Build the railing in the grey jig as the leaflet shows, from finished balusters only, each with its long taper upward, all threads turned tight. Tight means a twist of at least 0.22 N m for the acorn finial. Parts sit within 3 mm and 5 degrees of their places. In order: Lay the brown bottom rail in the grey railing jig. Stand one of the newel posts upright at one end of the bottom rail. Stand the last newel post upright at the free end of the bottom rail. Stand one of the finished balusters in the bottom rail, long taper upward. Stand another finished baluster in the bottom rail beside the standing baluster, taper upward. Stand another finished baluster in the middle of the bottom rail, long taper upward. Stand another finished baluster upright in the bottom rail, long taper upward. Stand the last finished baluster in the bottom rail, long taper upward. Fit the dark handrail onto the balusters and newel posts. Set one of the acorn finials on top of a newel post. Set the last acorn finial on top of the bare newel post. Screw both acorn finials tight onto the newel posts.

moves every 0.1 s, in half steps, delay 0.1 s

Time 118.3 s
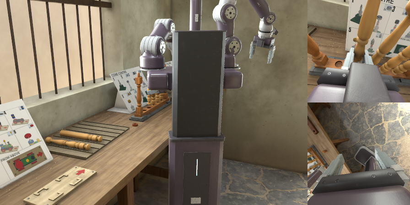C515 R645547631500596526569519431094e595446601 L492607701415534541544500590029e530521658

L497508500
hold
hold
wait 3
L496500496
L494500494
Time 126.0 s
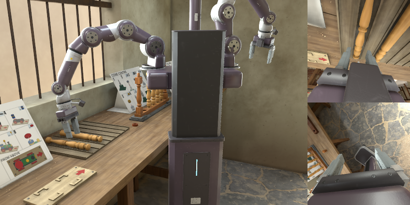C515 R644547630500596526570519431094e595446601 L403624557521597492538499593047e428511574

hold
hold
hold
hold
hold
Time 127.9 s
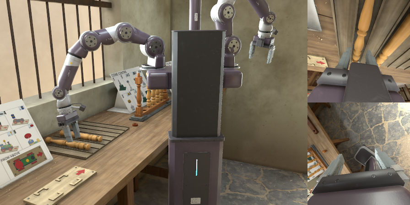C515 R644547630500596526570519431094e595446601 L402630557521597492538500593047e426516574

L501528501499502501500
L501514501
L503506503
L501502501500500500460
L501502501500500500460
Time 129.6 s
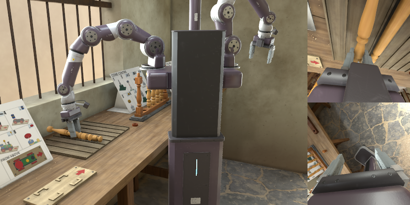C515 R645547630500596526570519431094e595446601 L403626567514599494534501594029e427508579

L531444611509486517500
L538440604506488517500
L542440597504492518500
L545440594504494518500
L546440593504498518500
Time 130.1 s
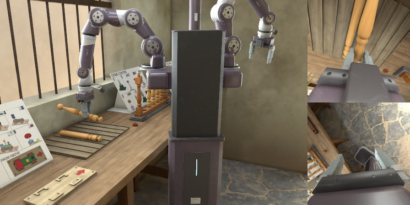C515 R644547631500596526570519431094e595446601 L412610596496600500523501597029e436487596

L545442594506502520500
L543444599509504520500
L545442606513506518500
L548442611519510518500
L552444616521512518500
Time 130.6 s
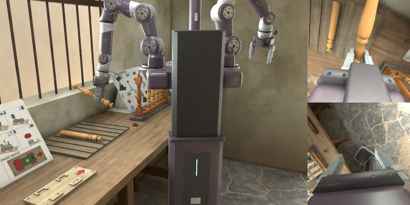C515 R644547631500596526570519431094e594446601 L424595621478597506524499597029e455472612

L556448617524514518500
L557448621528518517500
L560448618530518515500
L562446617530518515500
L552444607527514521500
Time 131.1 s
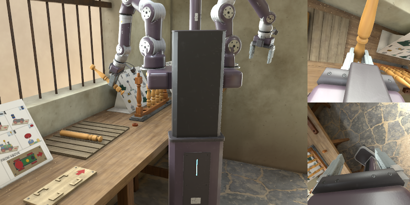C515 R645547631500596526570519431094e595446601 L439580653464588530538484591029e475463621

L545444594524508527500
L549446593523506528500
L557448593523504528500
L566452587521500532500
L573462572516496538500
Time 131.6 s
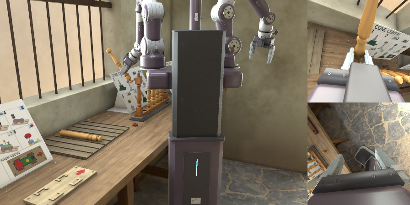C515 R645547631500596526570519431094e595446601 L454565679447568551549475583029e490461628

L581482549507488544500
L584506523500482545500
L581532501495480542500
L575558484492480537500
L558580478492486528500
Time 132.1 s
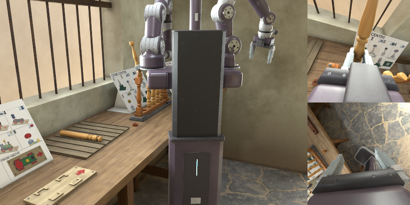C515 R645547631500596526570519431094e594446601 L476564690420539545545490589029e517475647

L539598480493492521500
Re501502501 L524610484497500514500e563626545
L511612491501506507500
L503604494504510501500
L499592496504510499500
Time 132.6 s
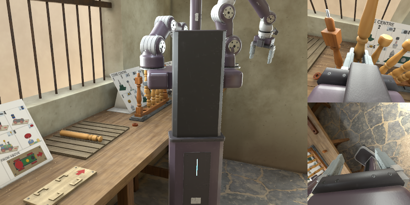C515 R645547631500596526569519431094e594446601 L487590685411523538540502592029e536509658

L496570496501508499500
L494546497
L497526497500502497500
L499514499
hold
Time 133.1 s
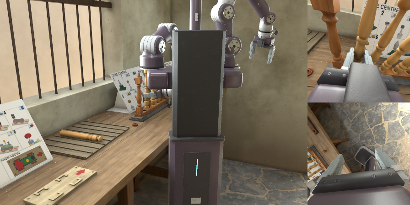C515 R645547631500596526569519431094e594446601 L487607684413522544545500589029e538526659

hold
hold
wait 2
L497500497
L496500496
hold
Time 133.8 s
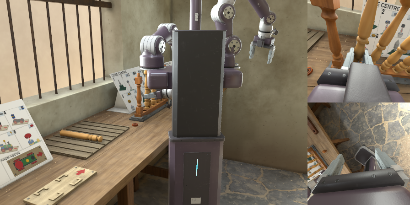C515 R645547631500596526569519431094e594446601 L487608684413523544545500589029e538527659

hold
L499498499
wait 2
L492502500
L484504502503500500500
L482506502
L483506503503500500500
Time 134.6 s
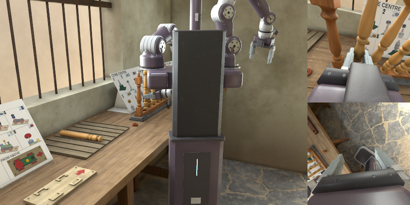C515 R645547631500596526569519431094e595446601 L485609684413522544545500589029e536527660

L490508501
L496510499
L499512499
L499514499
L499514499
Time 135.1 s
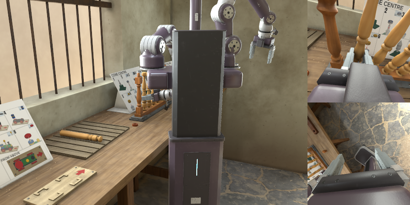C515 R645547631500596526569519431094e594446601 L483611685413521544545499589029e534531660

L499512499
hold
hold
hold
L499502499499500499518
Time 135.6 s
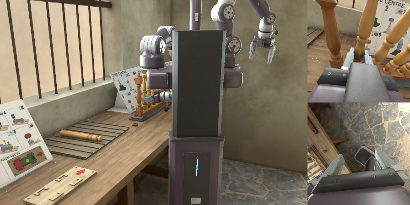C515 R645547631500596526569519431094e595446601 L483614685413521544545499589029e534533660

hold
hold
hold
hold
L504498496
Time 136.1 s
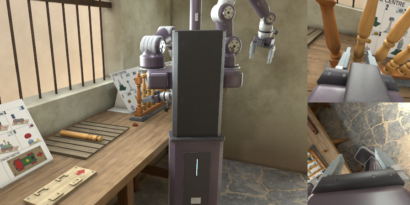C515 R645547631500596526569519431094e594446601 L483614685413522544545499589047e534533660

L511494491
L523490486
L534488483501498496500
L544488484503496489500
L547488487504492482503
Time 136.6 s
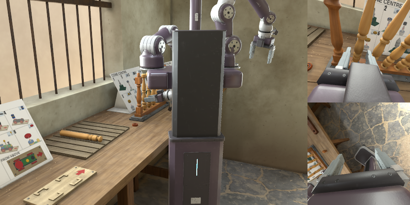C515 R645547631500597526569519431094e594446601 L490612682413524544544497590047e539531657

L545490494504486473500
L544492501507482465510
L544492504507480459500
L544494507507480456508
L544494510508480455500
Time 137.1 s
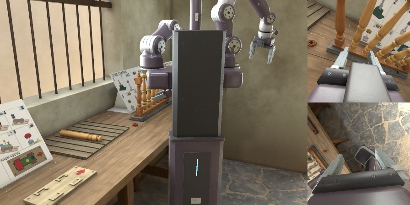C515 R645547631500597526569519431094e595446601 L503610681419548534528481594068e544516654

L544492510508480455500
L540492508507482459500
L533494507504484467500
L524496504503488477500
L513498501503494486500
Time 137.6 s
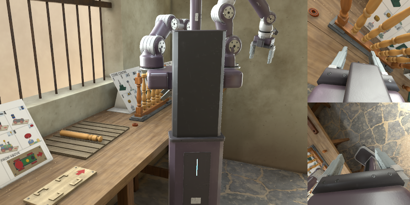C515 R645547631500596526569519431094e595446601 L514608684436573525503469595068e540501654

L504498501501498493500
hold
hold
hold
B502498502
B509490507
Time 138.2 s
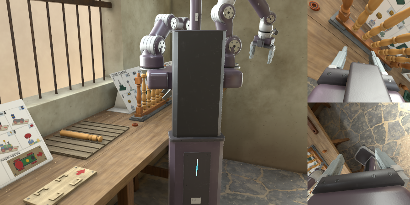C515 R645547631500596526569519431094e594446601 L516608684439575525500469595068e539499654

B518480513
B527471520
B535464525
B540459529
B541457531
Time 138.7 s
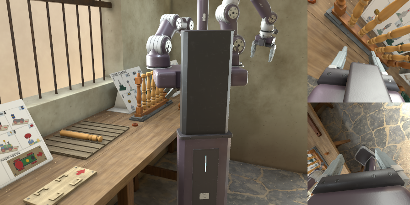C515 R653547648498596527573519435094e605446616 L521608694438575522494468595068e547499665

B540458530
B537461528
B533466524
B525474519
B517483513
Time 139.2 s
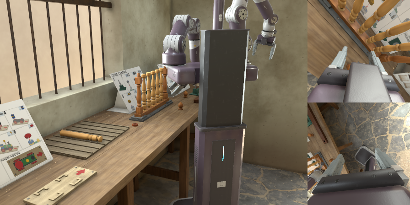C515 R668548683495597526580519443094e622446644 L531608714436575514484469594068e559499687

B507492506
B504493504
B509485509
B517474516
B524463522
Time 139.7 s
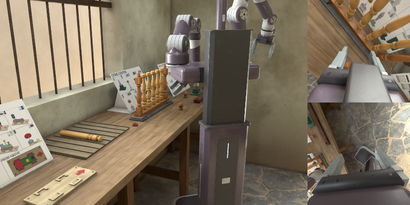C515 R670546691495596526582519446094e627446654 L532608717436576512480468593068e563499694

B529455527
B532451530
B532451530
B531453529
B528458527
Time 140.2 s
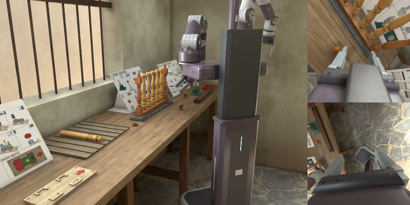C515 R684548724492597525587519455094e644446680 L545608736434575505471469591068e575499713

B523465522
B517474516
B509486509
hold
hold
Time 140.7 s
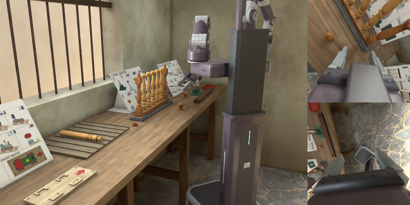C515 R690548747490597524590519462094e654446698 L550608748434575500465469588068e583499727

hold
hold
hold
hold
hold
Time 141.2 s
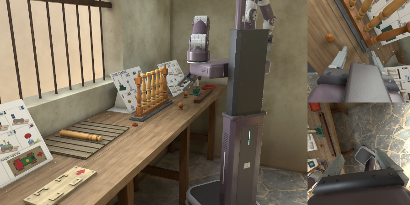C515 R690547745490596524590519462094e654446699 L550608746434575500464469588068e583499727

hold
hold
hold
L508500508504498498500
L518502523507494497500
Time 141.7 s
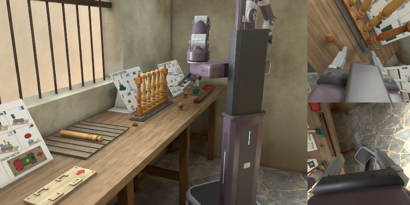C515 R690547745490596524590519462094e654446699 L550608746434575500464469588068e583499727

L535504540513488490500
L551508557519482483500
L565512574525476476500
L575514587529472472500
L581514596530472469500
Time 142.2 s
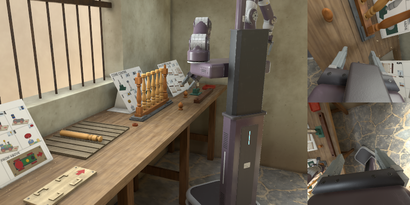C515 R690547745490596524590519462094e654446699 L562610760444583503448462577068e586501729

L582514599530472469500
L583512595531472471500
L582510593535474470500
L576510589540482467500
L565512585545490468500
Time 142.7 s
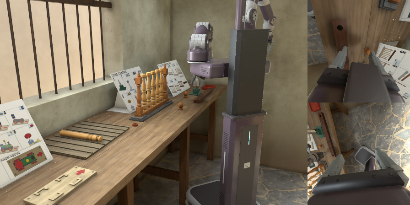C515 R690547746490596524590519462094e654446699 L585614787466593516420462547068e589510732

L552514580546496465500
L543512575548504460500
L548510566546514450500
L557508552542520445500
L538506538536518452500
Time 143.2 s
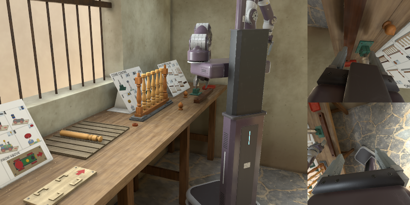C515 R690547746490596524590519462094e654446699 L601617809500585553408479534068e586519732

L516504526532512462500
L508510514525508472500e470576465
Re501500502 L508516503515508480500
L504518500509506490500
L500514500
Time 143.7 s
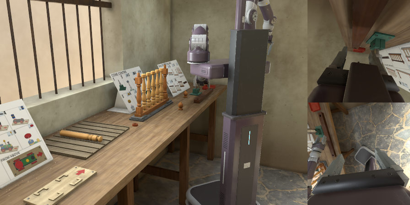C515 R690547745490596524590519462094e654447699 L607620816531564570409499541068e578538723

L498510496
hold
hold
hold
hold
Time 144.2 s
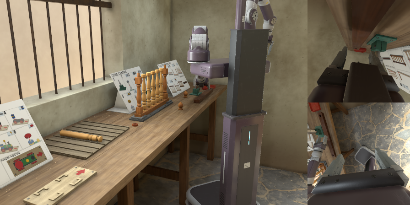C515 R690547746490597524590519462094e654446699 L607623816533563571409500542068e577542723

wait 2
L501504497
L503514497e502508506
Re499502498 L502526495e504516509
Re500498500 L502534495e503526507
Re503496501 L503540497e502534506
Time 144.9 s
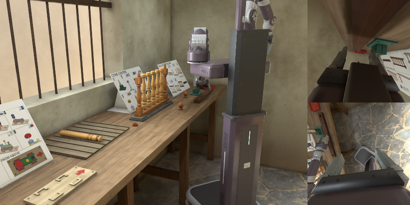C515 R690547746490596524590519462094e654447699 L608627815533563571409500542068e578544724

Re503496501 L501542497e501536506
L498530496
L497516497
hold
hold
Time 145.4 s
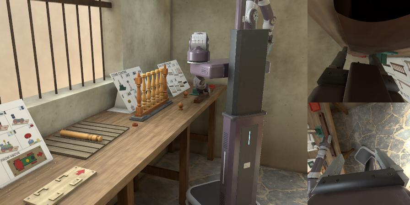C515 R690547746490597524590519462094e654446699 L608636815533563571409500542068e578552725

hold
L499498498500500500460
L499498498500500500460
L499498498500500500460
L499498498500500500490
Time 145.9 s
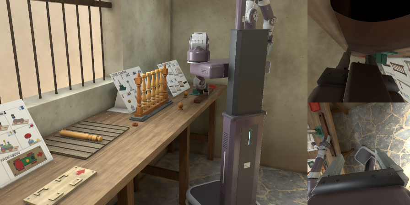C515 R690547746490597524590519462094e654446699 L608635815533563571409500542046e578552725

L499498498500500500490
L499498498500500500490
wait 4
L499490498
L498478496
L499458492500502500500
L495442483500506500500
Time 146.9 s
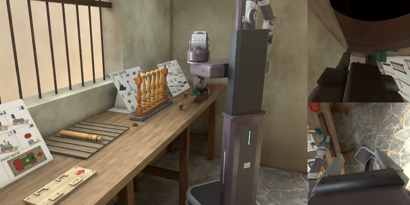C515 R690547746490597524590519462094e654446699 L608633815533563570409500542046e578550725

L486426467500510500500
L479416452499512498500
L476416439499514498500
L472414429500516500500
L471414423500516500500
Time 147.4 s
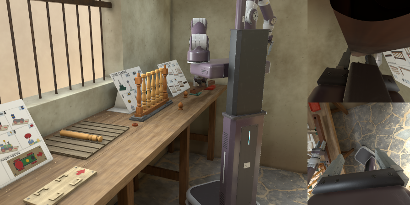C515 R690547746490597524590519462094e654446699 L603612803540563566414500552046e574525721

Re501500502 L471414423499516498500e471396464
L470412421499514498500
L470412421500510500500
L471414419500508500500
L472414416500508500500
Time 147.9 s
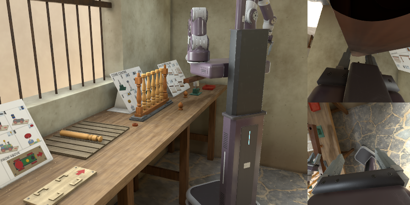C515 R690547746490597524590519462094e654446699 L594589782547564561421500561046e566498709

L472416414500508500500
Re499502498 L469416413498506501500e482408443
Re497504499 L469418413499506498500e484402453
L472422414499506498500
L475430422499506498500
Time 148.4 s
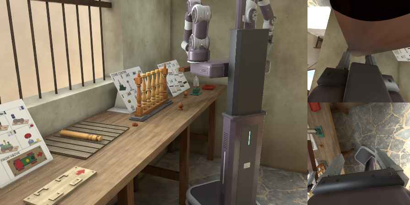C515 R690547745490597524590519462094e654446699 L586566758550564558425500566046e561472691

L480440428500506500500
L486458447500504500500
L493474468
L496488486501502497500
hold
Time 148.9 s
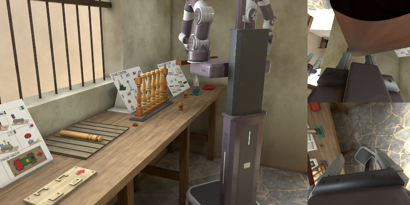C515 R690547745490596524590519462094e654446699 L581554743552564557427500568046e561459677

hold
Le494482522
Re500502500 L499496498e493484525
L500496500500500500500
hold
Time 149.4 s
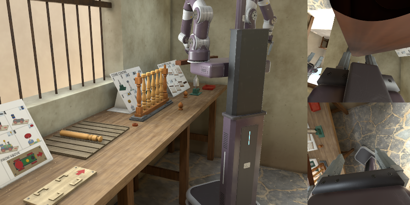C515 R690547745490596524590519462094e654447699 L581554743553563556427500569046e559457680

L499498498
B500501501
B500508509
B500522524
B500537540
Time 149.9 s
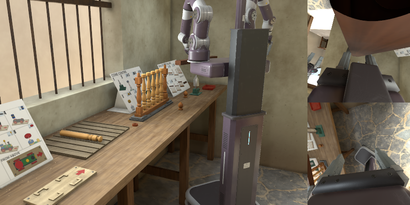C515 R687548746489596524591519464094e652447699 L579554742551564557426500567046e558457679

B500548551
B500555558
B499556560
B499551556
B500542546
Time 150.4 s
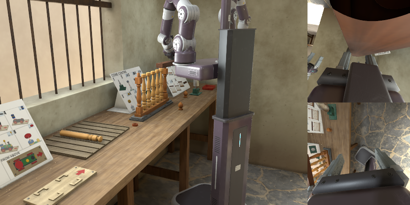C515 R641547746485597521597518483094e621447693 L536555719539563567414500550046e533457656

B500529532
B500514516
hold
hold
hold
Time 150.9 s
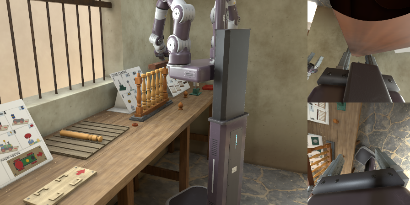C515 R626547744483597520598519491094e607447689 L524554709533563570410500543046e522456642

hold
hold
hold
hold
hold
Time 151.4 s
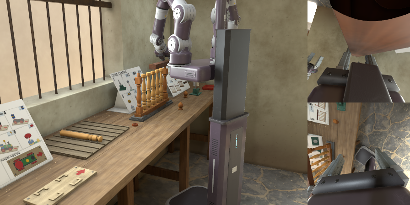C515 R626547744483596520598519491094e607447689 L524554709533563570410500543046e522457642

L499496506500498500500
L491492511500496500500
Re500502500 L483490514500496500500e491492513
Re500504500 L475490515500494502500e486488518
L467494513e481494516
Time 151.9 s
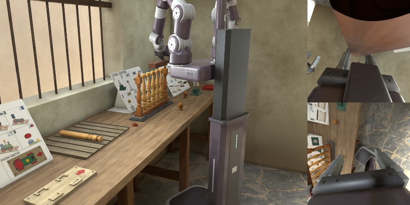C515 R627547744483596520598519491094e607447689 L521553712531564570409500541046e521456644

Re500500500 L465496510e479500514
L466500501500500500500
L471504495500502500500
L479504492502504500500
L487504491500504500500
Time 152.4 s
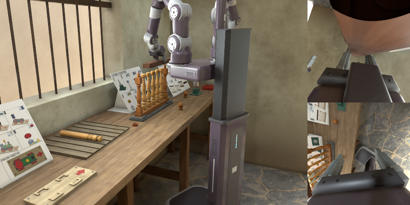C515 R626547744483596520598519491094e606447689 L513554713532564570409500541046e515456647

L495502494
hold
hold
hold
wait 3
L488498505502502500500
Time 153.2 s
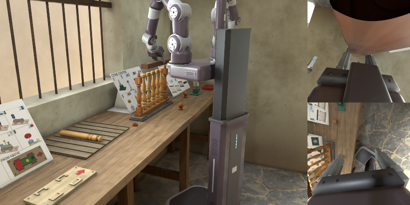C515 R626547744483596520598519491094e606447689 L512554713532564570409500542046e514456648

L475498511
L460498518
L454502523
L460506520500500500500
L471508513
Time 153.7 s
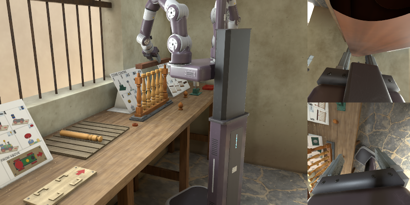C515 R626547744483596520598519491094e606447689 L503555717534564569410500544046e508458651

L484512506
L496518498
L502520496
L502520498
L500516498
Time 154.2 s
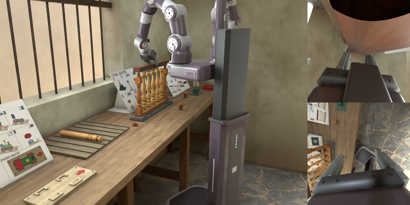C515 R626547744483596520598519491094e606447689 L500560719533564570410500544046e504463655

L500512498
hold
hold
hold
hold
L502504498
